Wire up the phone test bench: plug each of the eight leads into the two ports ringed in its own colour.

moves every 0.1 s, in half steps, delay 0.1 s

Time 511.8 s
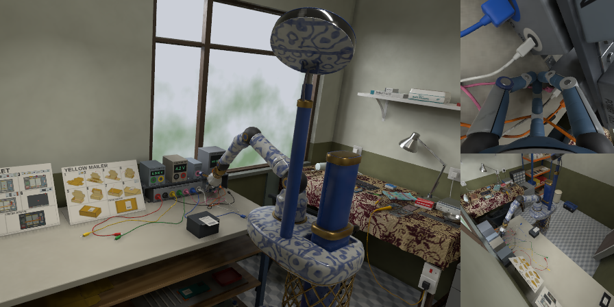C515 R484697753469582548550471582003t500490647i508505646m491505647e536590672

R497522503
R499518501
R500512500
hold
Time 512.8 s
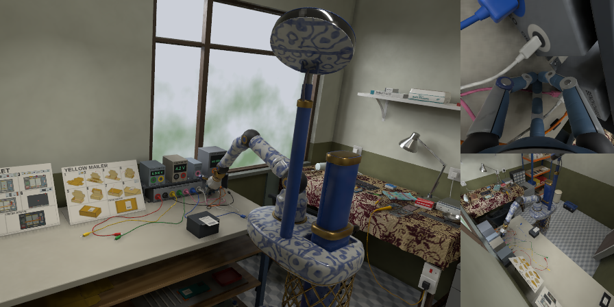C515 R484701753469582548550471581002t500491646i508505646m492505647e535594673

R516500473
R517500472
R517500472
R516500470t500498501
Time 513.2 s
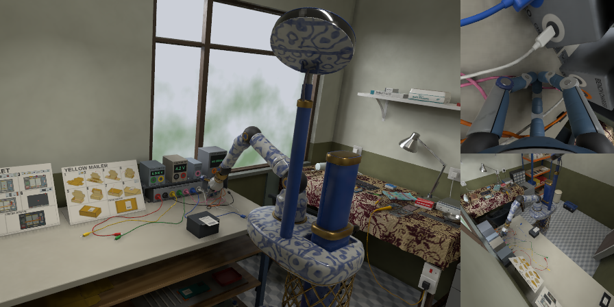C515 R486701748469582548550471581003t500491646i508505646m492504647e536590672

R514502472
R513500470
R513500470m499500499
R511500469
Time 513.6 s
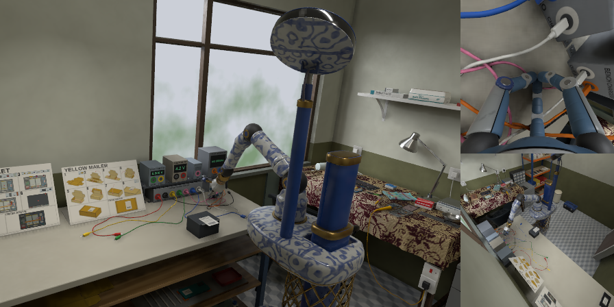C515 R489701741469582548550471582003t500490647i508505646m492505647e537586670

R511500469
R511502469
R511502469500500500500m499500501
R510500470
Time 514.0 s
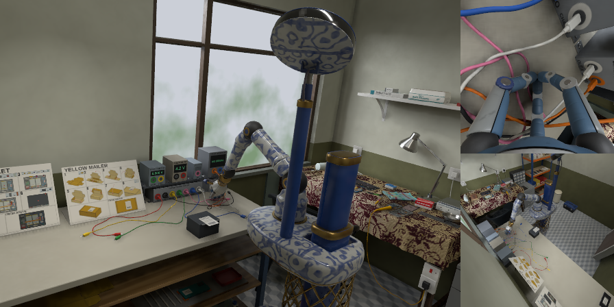C515 R492701735468582548550471582003t500491647i508505646m492505646e536582667

R508500472
R507500479m499499501
hold
R500500497
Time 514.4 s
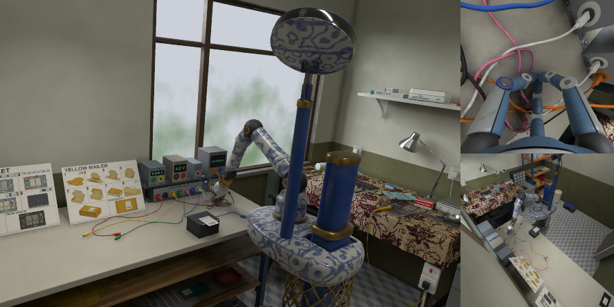C515 R494701729468582548550471582003t500491647i508505646m491505647e536580665

hold
hold
R497488503t500496500i501501500m499501499
R497476506t500490500i506504500m493504499
R497466506499502499500t500485500i511506501m489507500
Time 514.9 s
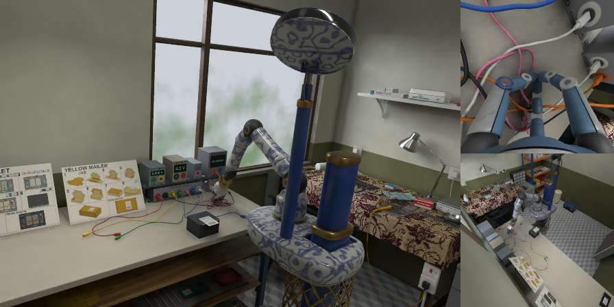C515 R493700729469582548550471582004t500489647i508505646m491505647e536579664

R499464507494506497500t500490500i510506500
R503468506490512493500i507504500
R506472506486516492500
R507472504483520492500
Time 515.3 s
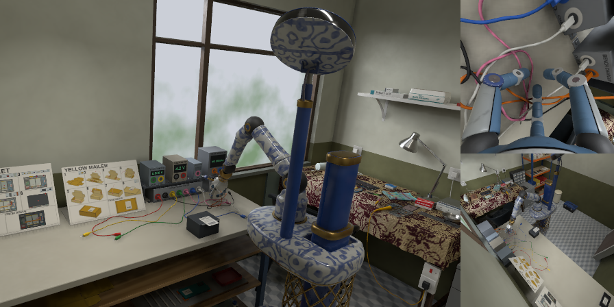C515 R494693730473585546553473580028t500476647i518511646m481511647e536575660

R510472504482522490500
R508472503483520492500t500501500
R507476504484516493500
R506484503489512494500
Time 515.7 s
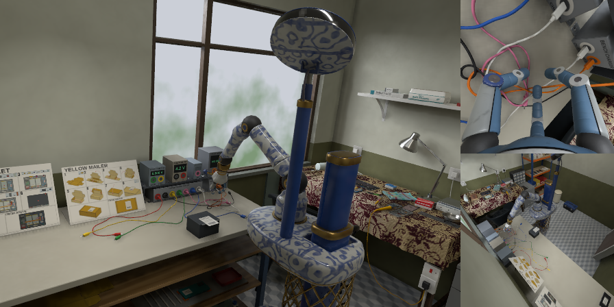C515 R496687730485591537563480575030t500477647i520512646m480512647e533574656

R504490501493508496500
R501496501496504499500
R501498501
hold
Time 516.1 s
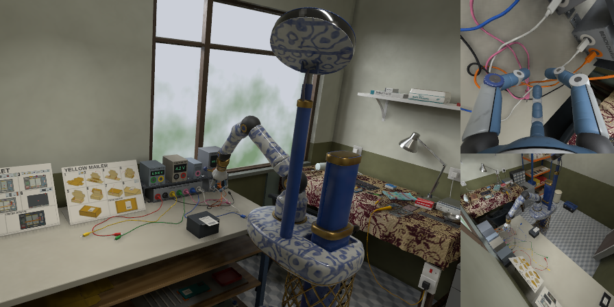C515 R497685731489594533567483572030t500477647i520512646m480512647e532574655

hold
hold
R500502500501494501500t500503500i498499500m503498500
R499502501501488501500t500505500i496498500m505497500
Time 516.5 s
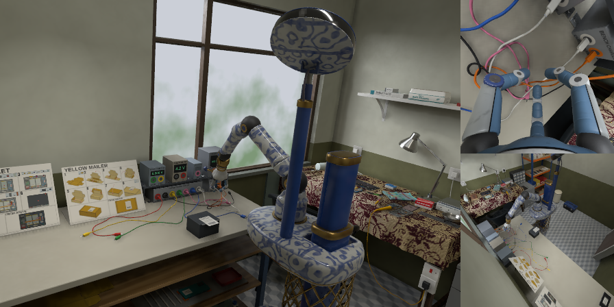C515 R497685731489594532567483572030t500478647i520512646m480511647e532574655

R499502501503480500500t500505500
R497504500504474501500t500505500i496497500m505497500
R497506500503468503500t500504500i496497500
R499506501503464503500t500503499i497498499m504497498
